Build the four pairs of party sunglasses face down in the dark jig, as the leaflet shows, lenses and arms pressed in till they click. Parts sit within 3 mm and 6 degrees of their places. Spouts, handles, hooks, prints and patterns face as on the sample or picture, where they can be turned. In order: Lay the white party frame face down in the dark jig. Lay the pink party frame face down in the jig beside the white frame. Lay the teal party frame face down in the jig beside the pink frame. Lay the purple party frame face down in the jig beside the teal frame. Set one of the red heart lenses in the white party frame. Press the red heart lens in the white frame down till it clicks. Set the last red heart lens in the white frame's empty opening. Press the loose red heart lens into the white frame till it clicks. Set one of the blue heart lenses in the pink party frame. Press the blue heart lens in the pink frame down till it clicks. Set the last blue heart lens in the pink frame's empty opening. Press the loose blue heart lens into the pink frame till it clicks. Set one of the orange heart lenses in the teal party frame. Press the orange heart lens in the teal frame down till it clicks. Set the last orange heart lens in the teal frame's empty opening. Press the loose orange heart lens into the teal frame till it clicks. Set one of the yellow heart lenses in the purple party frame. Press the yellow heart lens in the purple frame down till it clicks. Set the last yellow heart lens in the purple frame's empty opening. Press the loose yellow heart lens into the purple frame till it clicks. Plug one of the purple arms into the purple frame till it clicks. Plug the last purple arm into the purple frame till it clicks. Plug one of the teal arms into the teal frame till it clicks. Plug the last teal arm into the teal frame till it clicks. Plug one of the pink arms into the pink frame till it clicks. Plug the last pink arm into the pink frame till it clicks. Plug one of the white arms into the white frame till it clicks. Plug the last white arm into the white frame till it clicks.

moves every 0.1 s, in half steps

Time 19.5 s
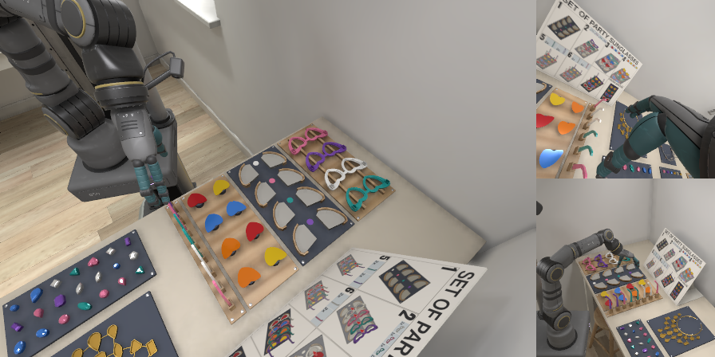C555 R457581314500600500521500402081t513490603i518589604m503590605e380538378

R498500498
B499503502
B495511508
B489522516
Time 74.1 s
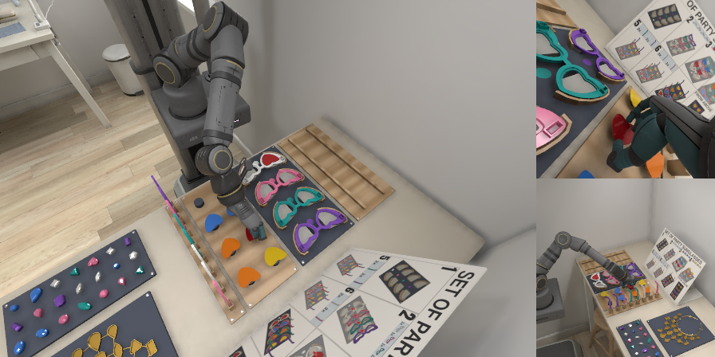C555 R490648318500600500560500420022t514515591i514562592m505537562e476566408

Rt500503499i501495498m500500497
hold
R498492500
R500484502t500502499i500497499m500500497
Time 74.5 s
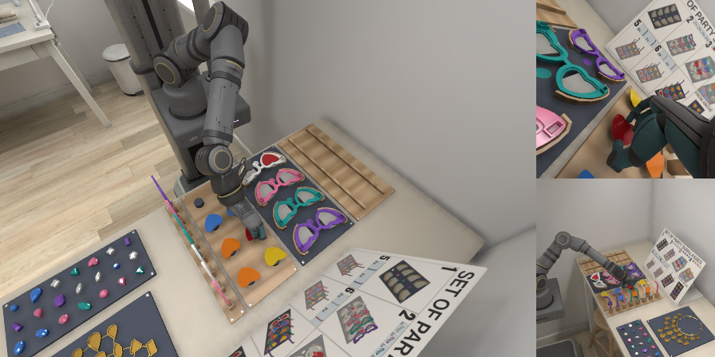C555 R490647318500600500560500420021t514515591i514561591m505537559e476566408

R497474512
R498468530
R495472562e494458556
R492478594e485444579
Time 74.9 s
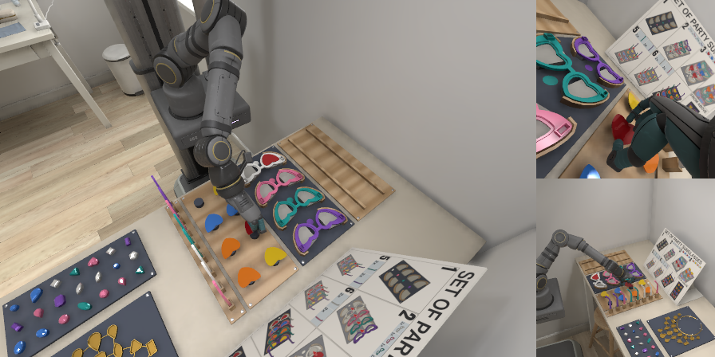C555 R490644321500600500560500420021t514515591i514562591m505537557e475562412

R490488621e472434594
R489494637i501496499e454430599
R487498645t500503499i501495499m500500499e438428599
R487502645m500501498
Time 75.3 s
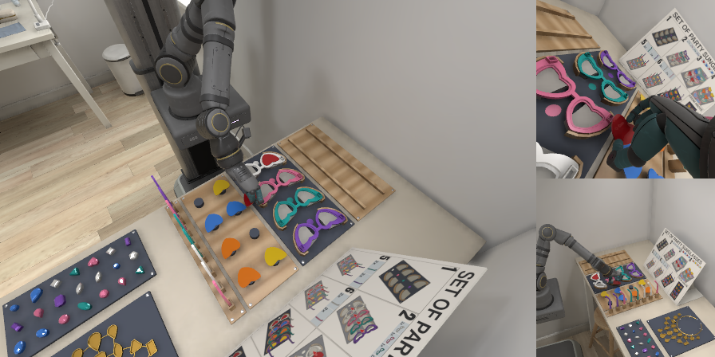C555 R488641342501600499559499420021t514515591i514562592m505537557e469552427

R489506635t500504499i501494499m500500498
R488512620m500500498
R490518592m500500498
R492522564
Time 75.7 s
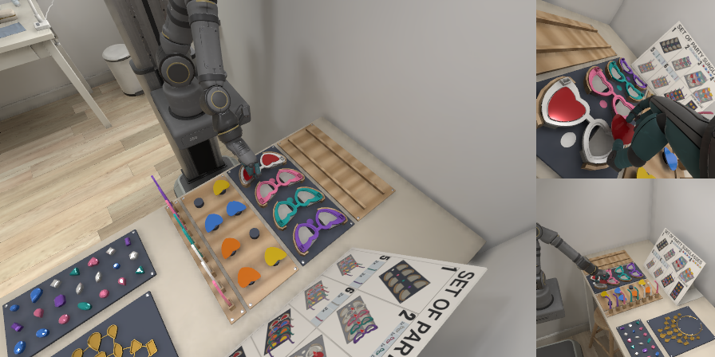C555 R487642362501600499559499420021t514515591i514561592m505537554e455543437

R495518534
R499512516
hold
hold
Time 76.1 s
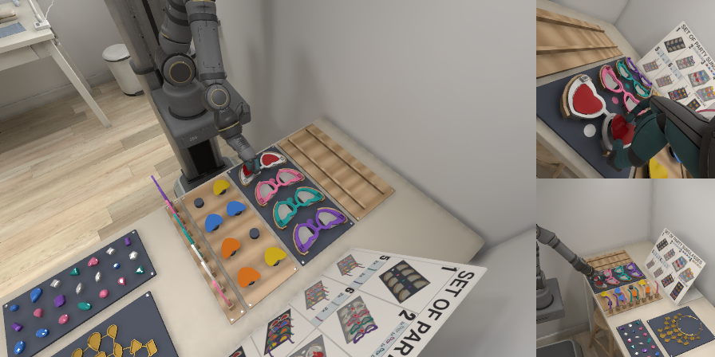C555 R486645366500600500560500420021t514515591i514561592m505537553e454542439

hold
hold
R498506498502500498500t500505498i501493497m500501499
R498514498503500497500
R498518498t500507498i501491497
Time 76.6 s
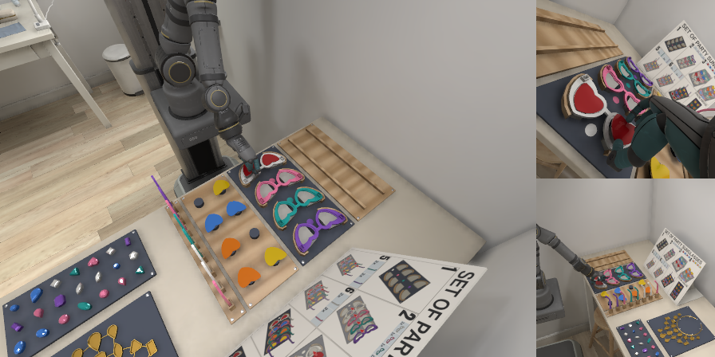C555 R486645366501600501560500420022t514515591i514561592m505538553e456543439

R498516498t500505498i501493498
R498510498t500502500i500498500
Rt500499500i500501500
Rt500498500
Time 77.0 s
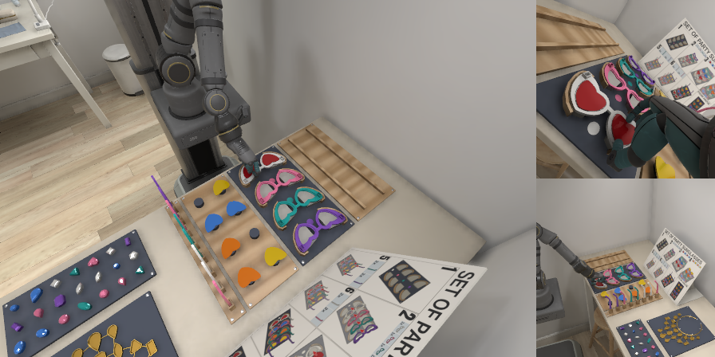C555 R486647366502600501559500420022t514515591i514561592m505538552e460545439

Rt500497500i500503500
Rt500499500
Rt500499500i500503500
R500496498t499494501i499509501m500499503
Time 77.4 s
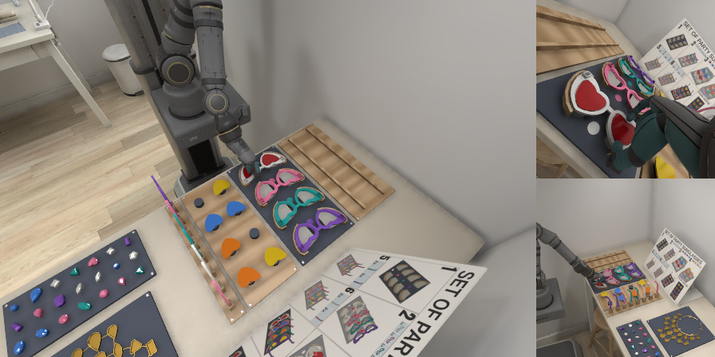C555 R486648366502600501560500420026t514513591i514564592m505538553e460545439

R500492500502500500500t499498500i499506500m500499504
R494478507507500506500t499495502i498511502m500500505
R489468514510500508500t499492507i499510508m500500505e429472497
R477466524515500514500t500489511i500507510m500500505e461486530
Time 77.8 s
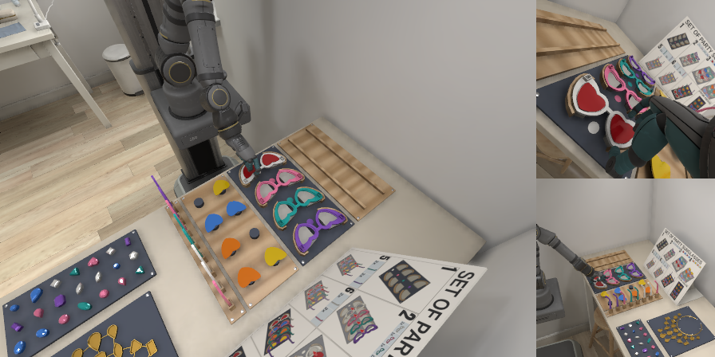C555 R485644368499600505560504420040t513505596i512578598m505537558e453542438

R466474534517500518500i501504507m500499504e511510564
R469484532515500517500t500496504i501501503m500499503
R477490522
Rm500500501
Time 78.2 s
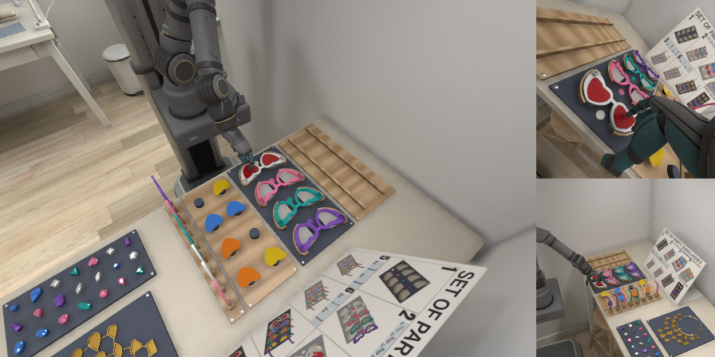C555 R481641373491599512559515421046t513499602i513580603m505536562e454543446

hold
hold
hold
R500508498
R500514498
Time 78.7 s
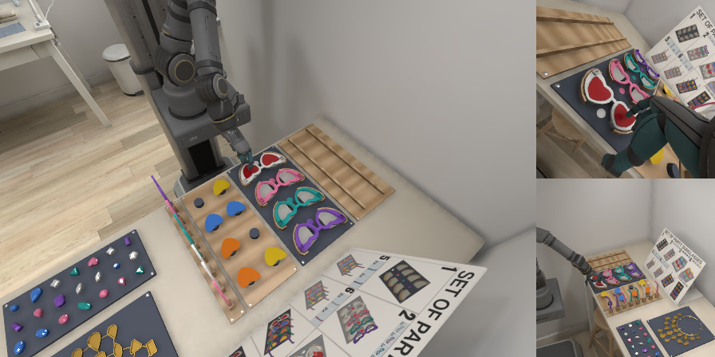C555 R480642373491599512559515421046t513499602i513580603m505536562e455543447

R500520498
R500522500
R498522500
R498526502
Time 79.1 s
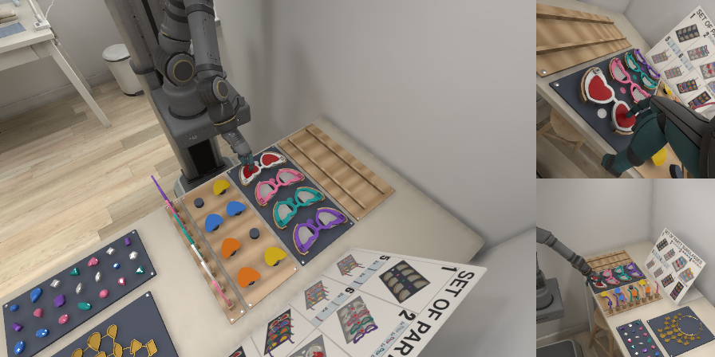C555 R481643372492599511559513420046t513499602i513578602m505536562e453542443

Ri499502501
R497522503
hold
Ri499505502
